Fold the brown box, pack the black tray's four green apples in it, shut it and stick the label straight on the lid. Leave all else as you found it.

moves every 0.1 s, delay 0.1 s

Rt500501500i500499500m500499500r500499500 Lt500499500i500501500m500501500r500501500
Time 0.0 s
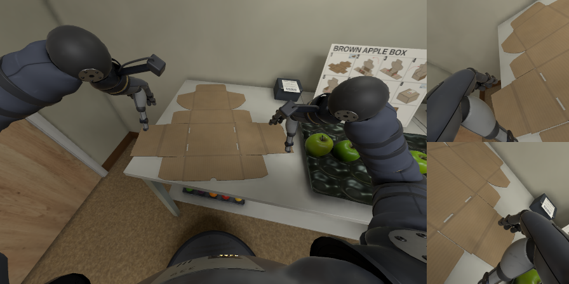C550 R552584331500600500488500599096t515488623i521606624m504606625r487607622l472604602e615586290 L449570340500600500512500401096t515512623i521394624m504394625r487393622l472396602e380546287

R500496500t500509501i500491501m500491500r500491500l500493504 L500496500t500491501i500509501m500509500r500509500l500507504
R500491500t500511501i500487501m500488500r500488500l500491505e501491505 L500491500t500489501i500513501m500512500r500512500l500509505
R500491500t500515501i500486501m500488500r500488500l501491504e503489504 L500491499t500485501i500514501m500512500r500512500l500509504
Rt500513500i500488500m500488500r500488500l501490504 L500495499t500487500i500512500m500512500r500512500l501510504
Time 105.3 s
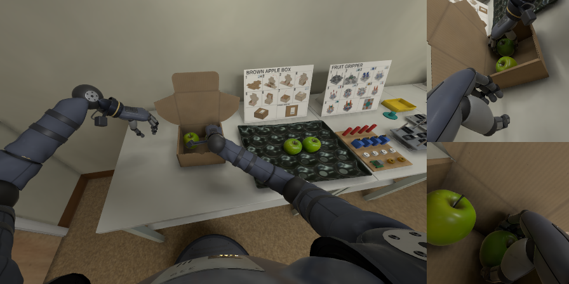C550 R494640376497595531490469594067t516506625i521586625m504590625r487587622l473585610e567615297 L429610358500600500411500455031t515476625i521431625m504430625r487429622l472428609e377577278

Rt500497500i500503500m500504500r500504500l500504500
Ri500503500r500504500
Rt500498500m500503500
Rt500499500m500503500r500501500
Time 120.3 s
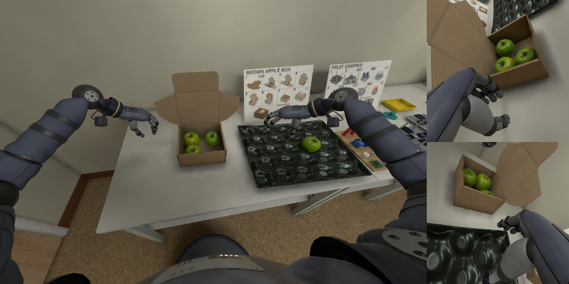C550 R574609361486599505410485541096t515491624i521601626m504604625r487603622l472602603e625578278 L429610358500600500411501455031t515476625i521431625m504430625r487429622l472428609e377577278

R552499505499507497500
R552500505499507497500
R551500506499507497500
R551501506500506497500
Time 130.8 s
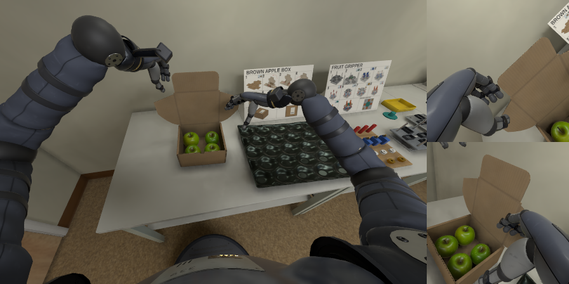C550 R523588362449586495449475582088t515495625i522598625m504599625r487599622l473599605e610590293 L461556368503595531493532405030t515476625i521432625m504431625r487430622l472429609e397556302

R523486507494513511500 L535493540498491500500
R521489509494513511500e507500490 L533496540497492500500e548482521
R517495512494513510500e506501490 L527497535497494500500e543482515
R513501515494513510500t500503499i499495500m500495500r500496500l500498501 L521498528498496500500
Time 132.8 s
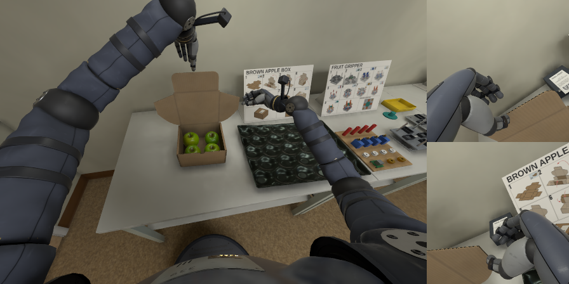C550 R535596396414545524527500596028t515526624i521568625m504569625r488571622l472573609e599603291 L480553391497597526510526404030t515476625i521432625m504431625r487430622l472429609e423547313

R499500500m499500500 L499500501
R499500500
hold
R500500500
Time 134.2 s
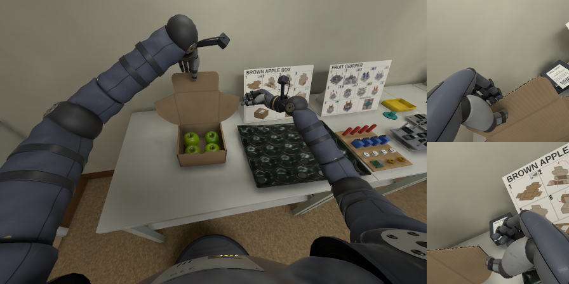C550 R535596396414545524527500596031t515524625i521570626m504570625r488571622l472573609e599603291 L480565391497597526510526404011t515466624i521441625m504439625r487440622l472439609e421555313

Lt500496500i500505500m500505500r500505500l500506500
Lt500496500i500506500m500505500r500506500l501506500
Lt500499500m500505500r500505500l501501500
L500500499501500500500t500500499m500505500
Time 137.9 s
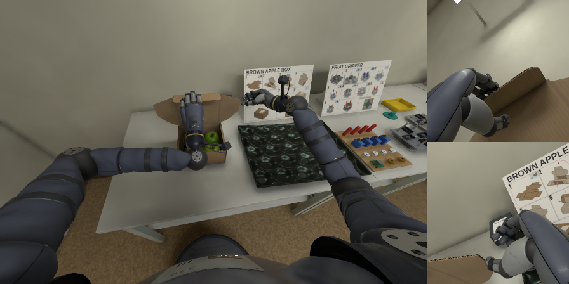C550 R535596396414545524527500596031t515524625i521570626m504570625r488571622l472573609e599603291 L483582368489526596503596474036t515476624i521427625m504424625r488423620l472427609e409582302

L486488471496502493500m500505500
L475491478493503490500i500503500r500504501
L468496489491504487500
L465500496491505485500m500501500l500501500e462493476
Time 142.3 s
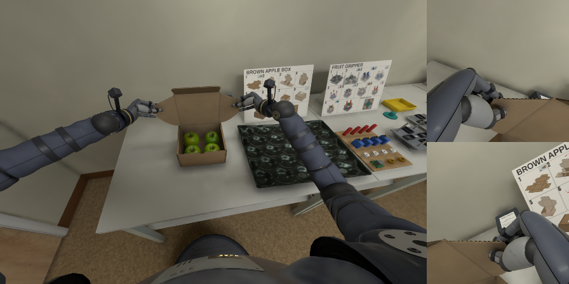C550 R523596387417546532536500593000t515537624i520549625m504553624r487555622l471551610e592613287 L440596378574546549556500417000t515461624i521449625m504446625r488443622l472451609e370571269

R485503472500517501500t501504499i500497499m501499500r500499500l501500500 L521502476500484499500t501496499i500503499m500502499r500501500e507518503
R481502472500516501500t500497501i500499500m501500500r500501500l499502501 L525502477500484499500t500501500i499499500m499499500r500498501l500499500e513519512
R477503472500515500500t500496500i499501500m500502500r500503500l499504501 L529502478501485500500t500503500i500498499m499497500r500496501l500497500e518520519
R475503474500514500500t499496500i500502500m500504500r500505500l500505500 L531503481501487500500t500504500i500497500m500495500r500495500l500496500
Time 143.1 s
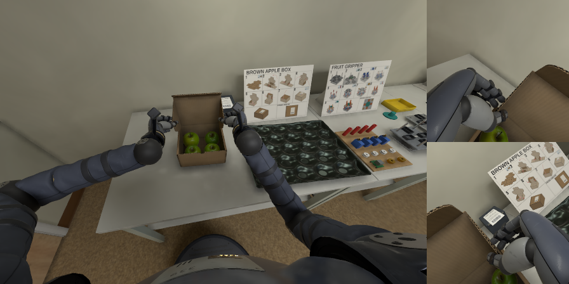C550 R507599367437545564571500570015t515530624i521563627m505558624r487560621l472559610e566628275 L460599362547545576585500447013t515468624i521439626m504440625r487438622l472443609e387588282

R499524477500502500500t500502501i500499498m499502501l501503499e506507474 L507525478500497500500t500499500i500500499l500496500e509528487
R501526481500501500500t500504500i500502499r500496500l500493499e504508468 L504527480i500502499e505524484
R506526490t500506500i500503501l500495500e506506472 L503527485e503519484
R509524497t500506500i500504501r500495500l500495500 L502525488i500503500e502517484
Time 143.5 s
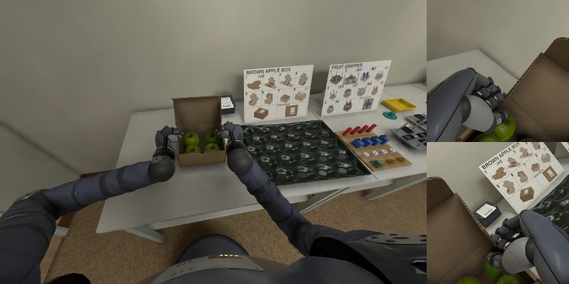C550 R507610359440545566574500567016t515532624i521565624m504560625r487559621l472559609e569632263 L463610353544545578587500451014t515467624i521437625m504440625r488439621l472437609e390599276

R508514500t500505500i500504501r500495500l501495500 L501515493e502511489
Rt500505500r500495500 Li500501501
R500500500t500505500r500495500l500497500
Rt500505500
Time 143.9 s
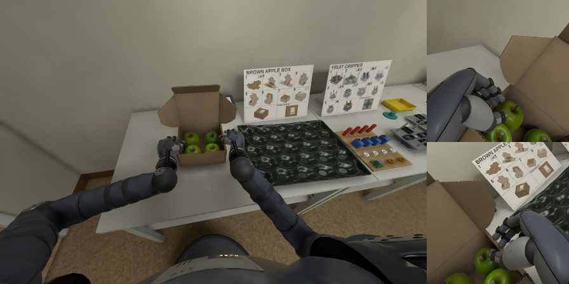C550 R509615358440545566574500567012t515538624i521569625m504560625r487553621l473553609e571631260 L463615351544545578587500451013t515467624i521439625m504440625r488439621l472437609e390602273

Rt500502500r500503500l500503500
Rt500506498i500496500m500497500r500507500l500508500 Lt500503500i500497500m500497500r500497500l500497500
Rt500502500m500495500r500499500l500499500 Lt500509500i500491500m500490500r500491500l500491500
Ri500495500m500495500l500497500 L500500500
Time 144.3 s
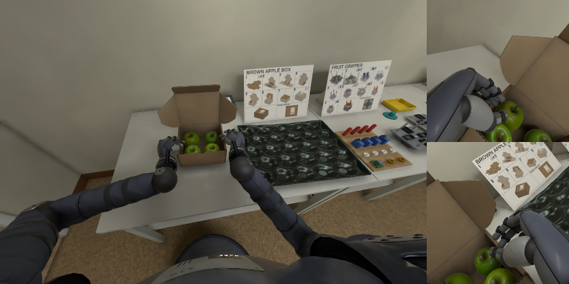C550 R509615358440545566574500567005t515543624i521568625m504559625r487556621l472558609e571631260 L463615351544545578587500451016t515468624i521438625m504438625r487437621l472435609e390602273

Ri500495500m500495500
Ri500495500m500495500
Ri500495500m500495500
Ri500495500
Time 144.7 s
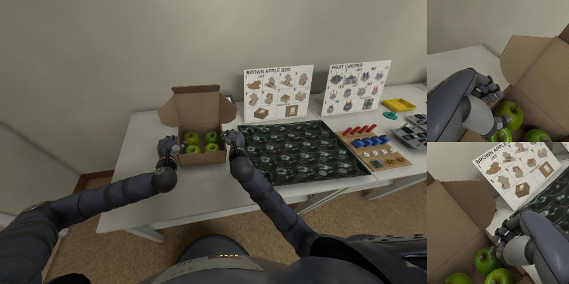C550 R509615358440545566574500567000t515543625i521562625m504553625r487551621l472553609e571631260 L463615351544545578587500451031t515476624i521430625m504430625r487430621l472428609e390602273

Ri500495500 L497496492
Ri500495500 L493491483t500503500i500497500m500498500r500497500l500497500
R500500499i500495500 L488485480500502503500t500511500i500489500m500490500r500489500l501491500
Ri500495500 L484481484500505507500t500511500i500489500m500489500r500489500l500489500
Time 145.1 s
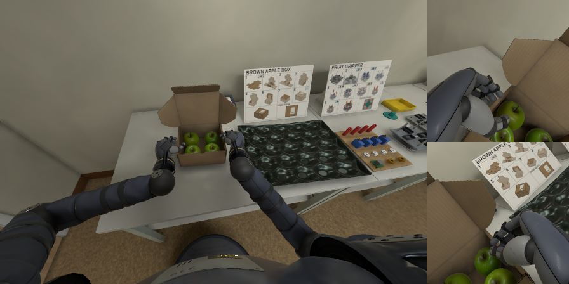C550 R509615358440545566574500567000t515543625i521556626m504551626r487551621l472553609e571631260 L461612346544546577587501450034t515477624i521429626m504429625r487428621l472427609e386600270

Rt500501499 L482480491500508510500l500491500
Rt501510497i500495498m500497499 L483480498500511512500e472467491
Rt501513495i499495497m500497498 L483480501499512513500
Rt500505499i500499499m500499500 L483479501499512514500
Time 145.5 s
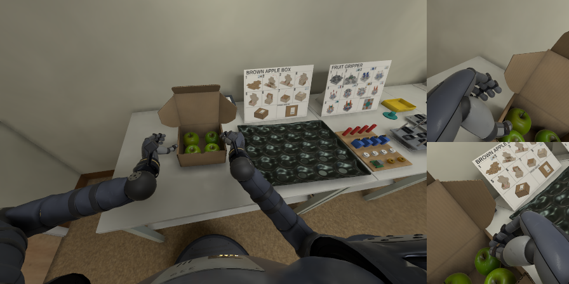C550 R509615358440545566574500567000t515544624i521553626m504550625r487551621l472553609e571631260 L453604343546553571578514439053t515487624i521419625m504418625r487419621l472416609e375587265

Rt500503499m501499499 L483479501500511514500
L485480502500511514500
L490481503500512514500
L496480504500512513500
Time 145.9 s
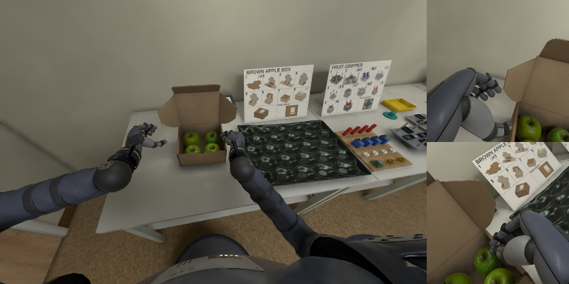C550 R509615358440545566574500567000t515544624i521555626m504550625r487551621l472553609e571631261 L446595343545564563561529427054t515487624i521419625m504418625r487418621l472416609e367574259

L502480506500511513500
L507481508500511514500
L510481509500511514500
L510481508500511514500e502484513
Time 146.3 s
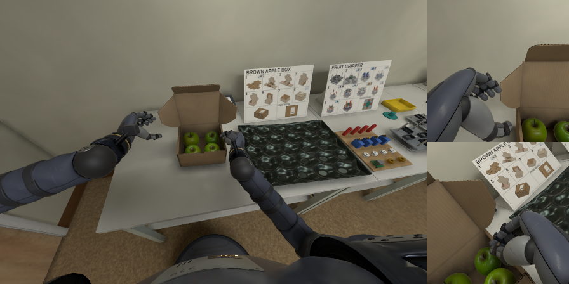C550 R509615358440545566574500567000t515544624i521555626m504550625r487551621l472553609e571631260 L448587346541573555540540417054t515487624i521419625m504418625r487418621l472416609e366568262

L510481508500512514500
L511482508500512513500
L516485507500511513500
L521489506500511514500
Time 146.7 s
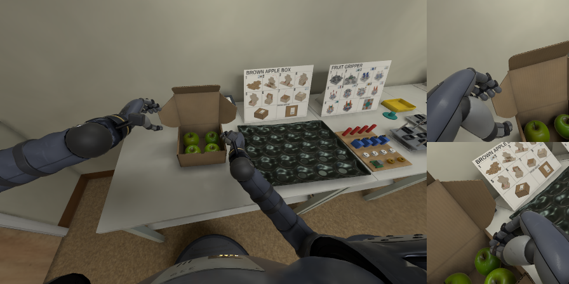C550 R509615358440545566574500567000t515544624i521555626m504550625r487551621l472553609e571632260 L452579349534581548516545412054t515487624i521419625m504418625r487418621l472416609e368562269

L530495505500511514500
L539501504500511514500e523493538
L544505503500512514500e526492539
L546505502500512513500e530493538
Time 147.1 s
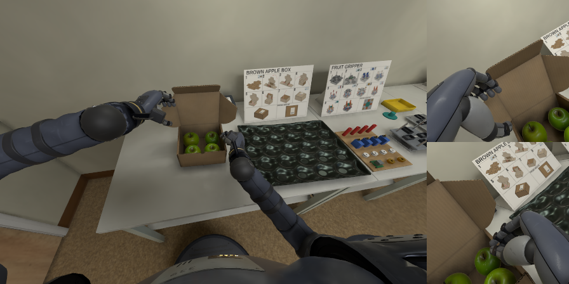C550 R509615358440545566574500567000t515544624i521555626m504550625r487551621l472553609e571632260 L467578351523587543490546412054t515487624i521419625m504418625r487418621l472416609e378558285

L540505501500510511500e529494532
L533504501500507509500e526494526
L519503500500504506500
L506501500
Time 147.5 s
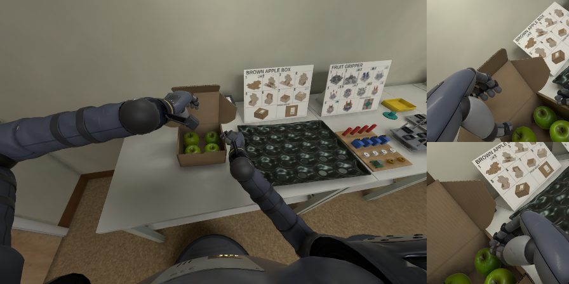C550 R509615358440545566574500567000t515544624i521555626m504550625r487551621l472553609e571632260 L483581351515591540471542414054t515487624i521419625m504418625r487418621l472416609e389556296

hold
hold
hold
hold
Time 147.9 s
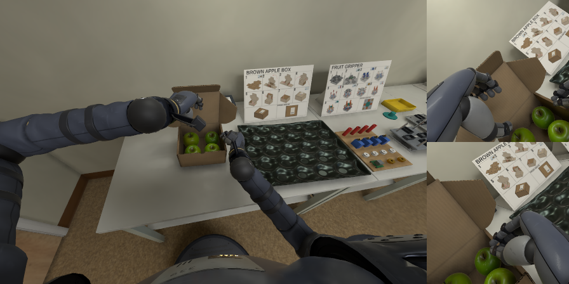C550 R509615358440545566574500567000t515544624i521555626m504550625r487551621l472553609e571631260 L483581351514591540470542414054t515487624i521419625m504418625r487418621l472416609e389556296

L501499500
L501499499
hold
hold
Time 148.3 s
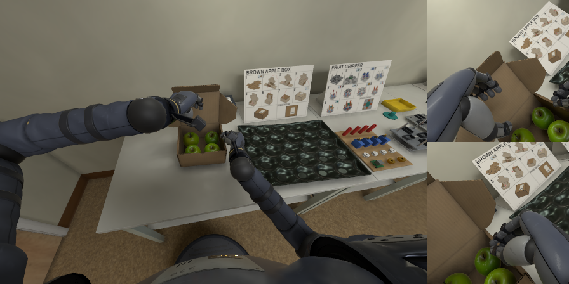C550 R509615358440545566574500567000t515544624i521555626m504550625r487551621l472553609e571631260 L483581351514591540470542414054t515487624i521419625m504418625r487418621l472416609e389556296

R503498500 L487496501498501496500t500497500i500503500m500503500r500502500l500503500
R505495501500499500500t500500499i500500499m500502500r500503500l500503500 L472492503494502492500t501496500i500502500m500501500r500504500l500504500
R506493500500498500500t500492500i500505500m499509500r500509501l499509500 L459489504491503490500t501489499i500505499m500503499l500504500
R508492500500497500500t500485500i500510500m500512500r500514500l500512500 L452487504490503488500t500498500i500501500m500501500
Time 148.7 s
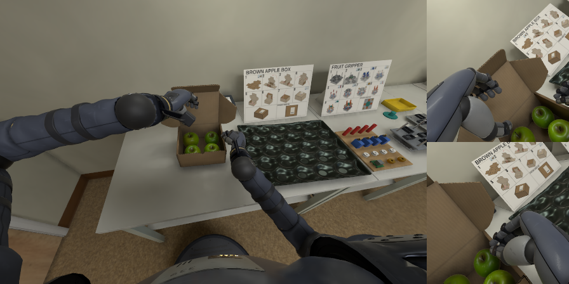C550 R510614358439545565573500568000t515544624i521555625m504552625r487552621l472554609e573631261 L475578352522592534471539412049t515484624i521421625m504420625r487421621l472419609e379555286

R512490501500497500500t500485500i500510500m500513500l500509500 L450486504490503486500t500492500i500505500m500503500e467493455
R514489501500497500500t500490500r500508500l500508500e517494506 L452487505490503486500t500504501i500500501e474493459
R514488502500496500500l500505500 L455488509489503486500
R514488503500496500500 L459491512489503486500t500505500i500498500
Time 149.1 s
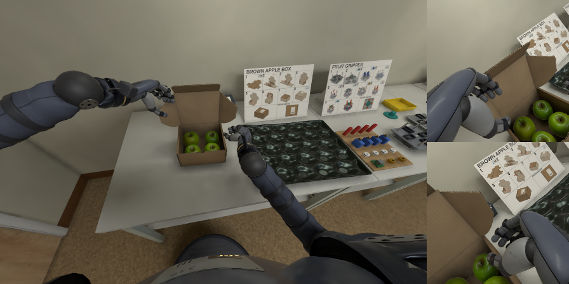C550 R516609359436545562570500572021t515529624i521565625m504565625r487565622l472566609e581628263 L455572354541589518474531408042t515480624i521424626m504423625r487422621l472420609e368553269

R514489505500496500500 L466497518490503486500
R513488507500496500500 L474502524490503486500
R512488509499496500500 L483507531489503486500
R511489511500496500500 L490511536489503486500
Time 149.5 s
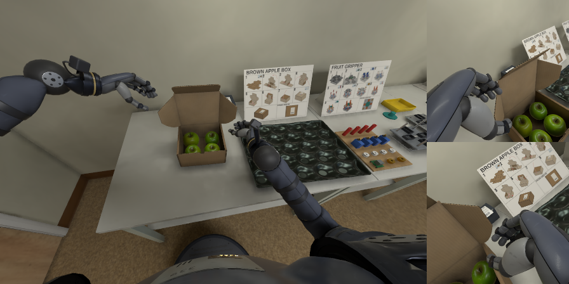C550 R521604361432545558565500576023t515528624i521566625m504566625r487566622l472569609e588624267 L441571362560580502476521405046t515484624i521423626m504423625r487422621l472420609e369557272

R510490513500496500500 L493513539489503487500
R509490514500496500500 L494514540490503487500
R508491514500496500500e513487513 L495515539490502487500
R506492513500496500500e512488512 L496518536490502487500
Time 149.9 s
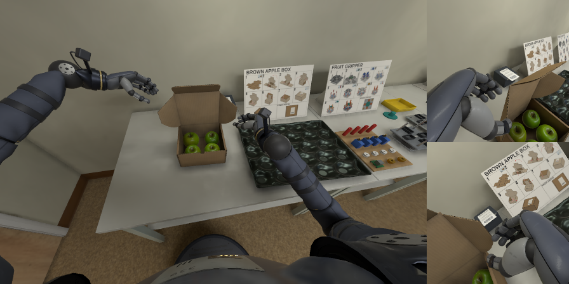C550 R525599366429546554560500580023t515528624i521566625m504566625r487566622l472569609e594619272 L439576379575564486474510404046t515484624i521423625m504423625r487422621l472420609e381564288

R505492512500497500500e508490510 L505527528491502489500
R505494511500497500500 L514537518492502490500
R504495508 L516536509494501493500
R503495506500499500500 L515530503496500496500
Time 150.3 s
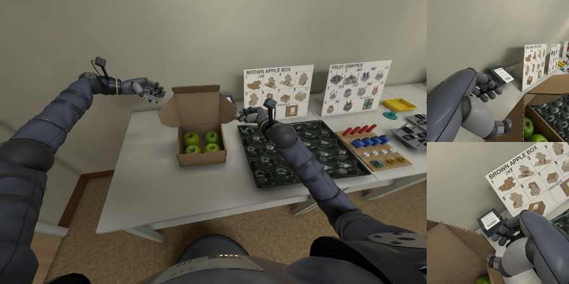C550 R527597371426546550556500583023t515528624i521566625m504566625r487566622l472569609e597615276 L443589389584548476471502404046t515484624i521423625m504423625r487422621l472420609e396571299

R501496503 L509517500
L502505500500499499500
hold
L500500500
